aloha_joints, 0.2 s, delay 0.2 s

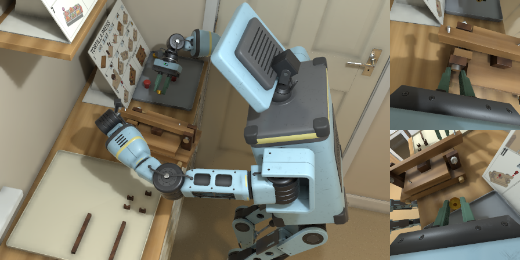R joints 77 61 -52 86 -63 72 -59, 537 -306 79, 12 74 -66, 96 -26 -12, 26. L joints 98 7 -68 52 -83 75 -60, 612 -42 74, -9 -61 -79, -99 15 0, 20. Torso joints 429. Base. Camera 266 1184 1380, 5 -71 -71, -98 -17 10
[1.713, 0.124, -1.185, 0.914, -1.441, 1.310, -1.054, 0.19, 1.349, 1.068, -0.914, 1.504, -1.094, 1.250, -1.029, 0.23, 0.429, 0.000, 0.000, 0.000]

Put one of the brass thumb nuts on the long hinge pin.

[1.713, 0.122, -1.186, 0.911, -1.441, 1.311, -1.056, 0.00, 1.163, 0.819, -0.722, 1.272, -0.746, 1.199, -1.462, 0.00, 0.429, 0.000, 0.000, 0.000]
